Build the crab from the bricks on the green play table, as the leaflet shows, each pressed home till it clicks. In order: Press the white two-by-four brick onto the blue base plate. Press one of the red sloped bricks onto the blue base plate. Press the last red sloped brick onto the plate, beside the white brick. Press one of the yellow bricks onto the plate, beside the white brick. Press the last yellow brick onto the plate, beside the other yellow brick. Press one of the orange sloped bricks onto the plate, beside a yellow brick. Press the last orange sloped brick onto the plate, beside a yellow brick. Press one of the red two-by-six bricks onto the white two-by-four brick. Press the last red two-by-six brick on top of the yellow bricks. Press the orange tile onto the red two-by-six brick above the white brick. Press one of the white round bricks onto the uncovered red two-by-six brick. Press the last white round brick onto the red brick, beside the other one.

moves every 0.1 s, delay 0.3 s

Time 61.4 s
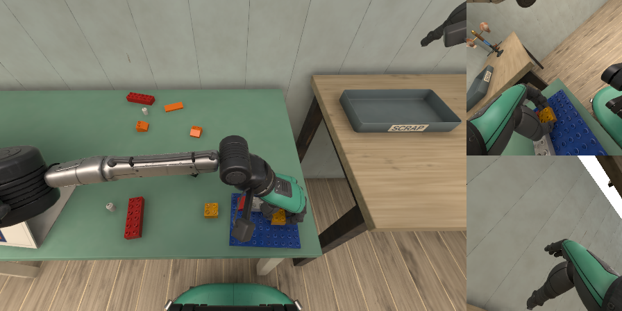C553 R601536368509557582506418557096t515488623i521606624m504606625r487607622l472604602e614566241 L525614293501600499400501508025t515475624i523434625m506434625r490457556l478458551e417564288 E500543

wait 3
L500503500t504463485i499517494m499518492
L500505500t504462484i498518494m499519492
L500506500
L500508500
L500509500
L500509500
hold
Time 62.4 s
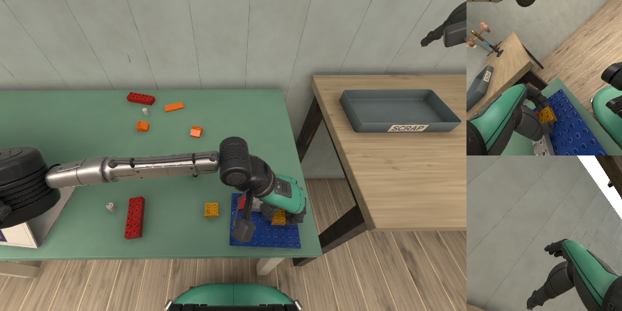C553 R601536368509557582506418557096t515488623i521606624m504606625r487607622l472604602e615566241 L525615293501600500400501508025t515474624i524434625m506435625r490457556l478458551e417565288 E500543

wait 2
L500505500500500500500t502479494i499509497m500510496
L500502500t500499500i500500501m500501500
L500501500t500501500i500499500m500499500
L500499500t500501500i500498500m500498500
L500495500t500501500m500498500
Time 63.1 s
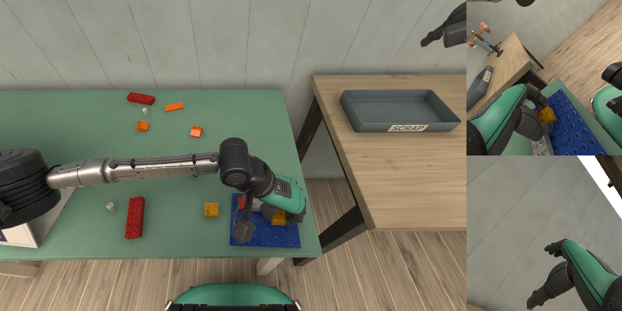C553 R601536368509557582506418557096t515488623i521606624m504606625r487607622l472604602e615566241 L525615293501600500400501508025t515475624i523434625m506435625r490457556l478458551e418565288 E500543

L499489500t500502500i500497500m500498500
L495481500t500507500i500492500m500492500r500502504l500501503
L489475501t500511500i500486501m500487500
L475475503500499500500t500510500i500487500m500487500r500502507l501502506
L460480505500498501500i500493500e464483488
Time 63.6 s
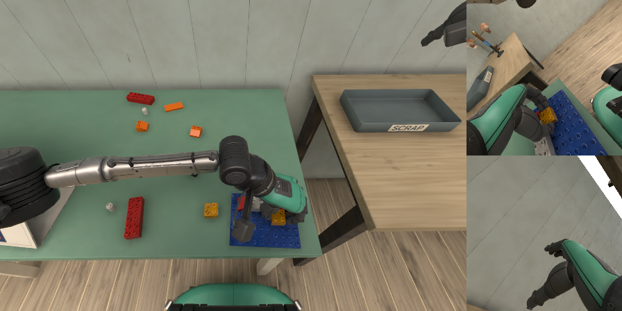C553 R601536368509557582506418557096t515488623i521606624m504606625r487607622l472604602e614566241 L525613293501600500400501508031t515478624i524431625m507432625r490457556l478458551e417564288 E500543

L452487505500498501500l500500503e457482481
L450492505500498500500r500500502l500500502e457484476
L451496505500497500500r500500502l500500502
L454499505
L460502505499498501500r500500502
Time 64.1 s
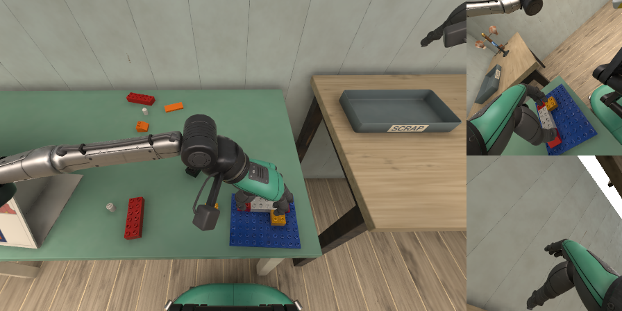C553 R601536368509557582506418557096t515488623i521606624m504606625r487607622l472604602e614566241 L510603295501600500400501506057t515490624i524417625m507417625r490459563l479461557e403557284 E500543

L467507503
L477511502
L486514502500499501500
L494512501
L499508500
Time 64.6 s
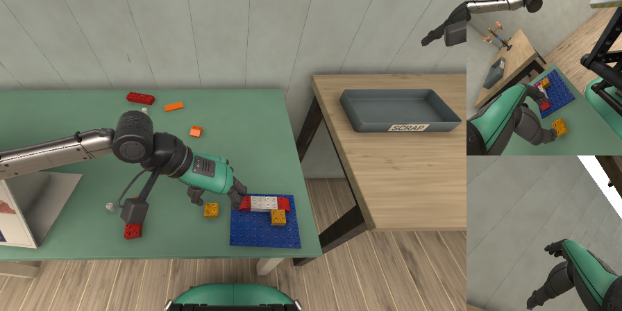C553 R601535368509557582506418557096t515488623i521606624m504606625r487607622l472604602e615566241 L488602297501600500400501502058t515490624i524417625m507417625r490460566l478461559e386551270 E500543

L500504500
hold
hold
hold
hold
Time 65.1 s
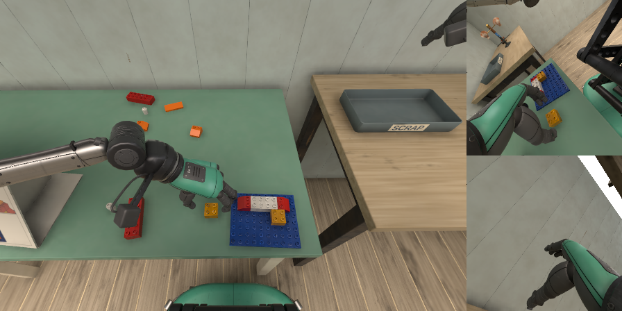C553 R601536368509557582506418557096t515488623i521606624m504606625r487607622l472604602e614566241 L484607298500600500400500501058t515490624i524417625m507417625r490460566l478461559e384552268 E500543

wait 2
L502504500t500495500i500505500m500505500
L503508500
L503512500500499500500t500495500i500505500m500505500
L502514500t500496500i500505500m500505500
L502513500t500496500i500505500m500505500
L501511500t500496500i500505500m500505500
L500508500t500496500i500505500m500505500
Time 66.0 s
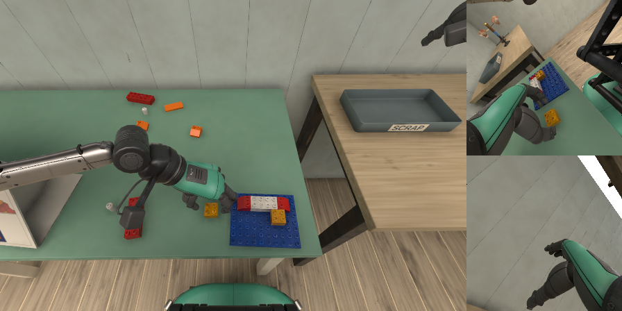C553 R601536368509557582506418557096t515488623i521606624m504606625r487607622l472604602e614566241 L485611298500600500400500500049t515486624i524422625m507422625r490460566l478461559e385553268 E500543

L500506500t500496500i500505500m500505500
Lt500496500i500505500m500505500
Lt500496500i500505500m500505500
Lt500496500i500505500m500505500
Lt499500500i500505500m500506500
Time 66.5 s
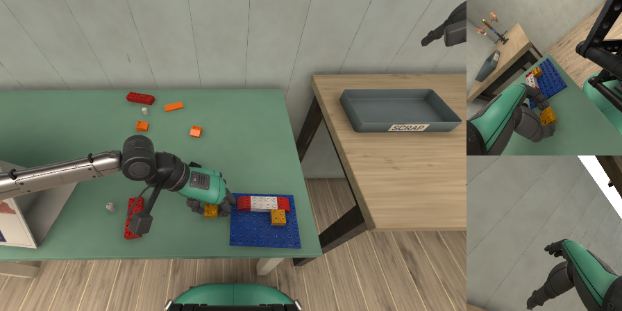C553 R601536368509557582506418557096t515488623i521606624m504606625r487607622l472604602e614566241 L485616298500600500400500500035t515480624i524430625m507430625r490460566l478461559e385555268 E500543

Lt500493499i500503499m500503499r500500499
Lt501479494i499508497m499507496r500500497l501500498
L499499500t503467489i498512496m499512494
L500494500t503467488i498514495m499514493r500500497l501500497
L501487499t504468488i498517494m499516493r500500497
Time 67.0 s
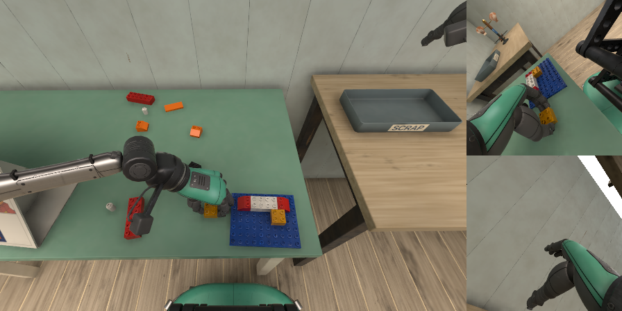C553 R601536368509557582506418557096t515488623i521606624m504606625r487607622l472604602e614566241 L486616298500600500400500500028t515479625i524435626m507435626r490460566l478461559e386555268 E500543

L503476499l500500498e499490504
L507467498500501500500r500500497l500500498e501488508
L523468495500502500500l500500498e512495519
L539477492500503500500r499500497l500499498
L545488492500503500500
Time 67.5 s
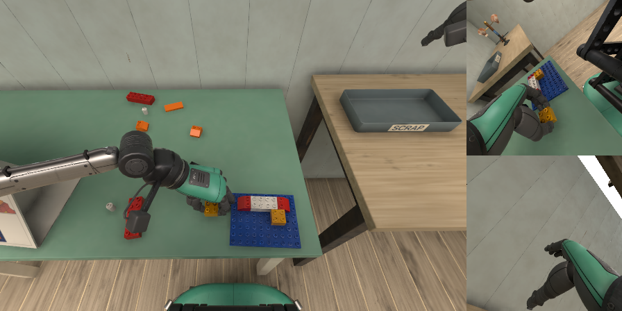C553 R601536368509557582506418557096t515488623i521606624m504606625r487607622l472604602e614566241 L486611298500600500400500500025t515475624i524435625m506435625r491460562l479460556e385554268 E500543

L541498493500502500500r500499498l500499498
L531507493500502500500
L521512495
L510512497500501499500r500499499l500499499
L504509499
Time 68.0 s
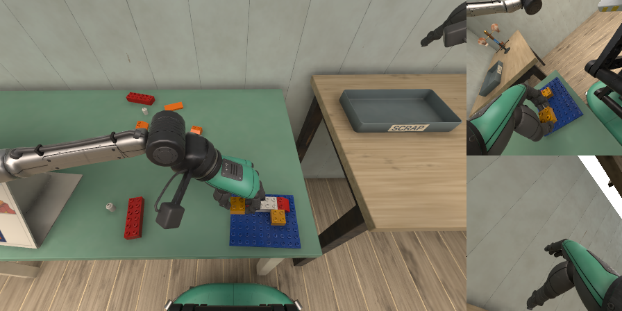C553 R601536368509557582506418557096t515488623i521606624m504606625r487607622l472604602e614566240 L503601295500600500400500504025t515475624i524435625m506435625r490460558l478459553e397555281 E500543

L501505500
Lr499499499
hold
hold
hold
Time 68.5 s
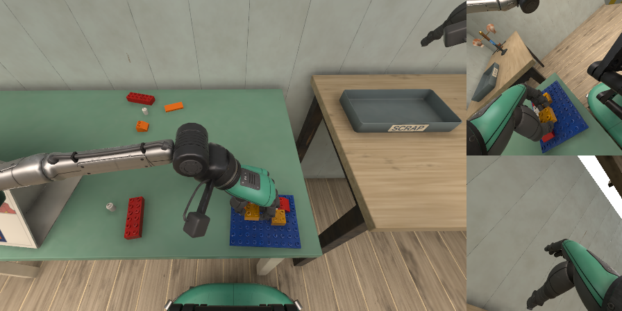C553 R601536368509557582506418557096t515488623i521606624m504606625r487607622l472604602e614566241 L509606293500600500400500506025t515475624i524435625m506435625r490458557l478458551e402559283 E500543

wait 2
L500503499499500500500
L500506499
L500510499499500499500
L500512500
L499512501
L500510502
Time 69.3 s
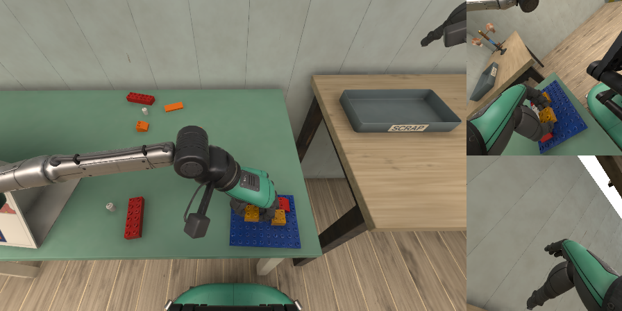C553 R601536368509557582506418557096t515488623i521606624m504606625r487607622l472604602e614566241 L509608293500600499400500506025t515475624i524435625m506435625r490458556l478458551e402560283 E500543

L500507501
L501505501
L500503501
L500501500
hold
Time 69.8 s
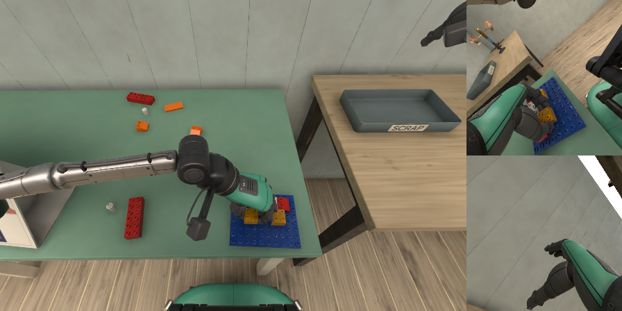C553 R601536368509557582506418557096t515488623i521606624m504606625r487607622l472604602e614566241 L509614293501600499400501506025t515475624i524435625m506435625r490458556l478458551e402562281 E500543

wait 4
L500502500t504463485i497520493m500519492
L500504500t504462484i496521492m500519491
L500506500
L500507500i497521492
L500508500
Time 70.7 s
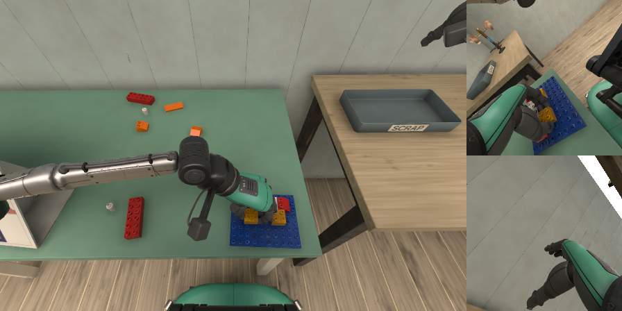C553 R601536368509557582506418557096t515488623i521606624m504606625r487607622l472604602e614566241 L509614294501600499400501506025t515475624i524435625m507435625r490458556l478458551e403562281 E500543

L499508500t505461483
L499508499
hold
hold
L499504500t502479494i498511497m499510497
L499501500500500500500t500499500i500500501m500501500
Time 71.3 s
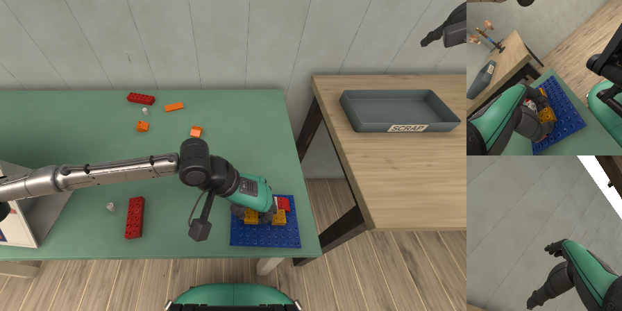C553 R601536368509557582506418557096t515488623i521606624m504606625r487607622l472604602e614566241 L509615294501600499400501506025t516475624i524435625m508435625r490458556l478458551e403563281 E500543

L500500500t500501500i500499500m500499500
L499499500t500501500i500499500m500499500e499496501
L499494499t500501499i500498499m500498499
L499487500t500502500i500498500m500498500
L494478505500496500500t500507500i500492500m500492500r500500503l501502502
L486474513500492500500t500511500i500487500m499487500r500501504l500501503
